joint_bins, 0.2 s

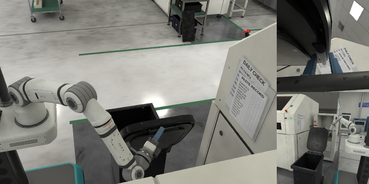R joints 48 64 81 -82 -102 141, 634 -318 981, 72 64 25, 0 -35 94, 30. Torso joints 497. Camera 306 -1070 1824, 22 76 -61, 97 -26 3

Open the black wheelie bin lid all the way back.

130 129 127 126 127 128 83 128
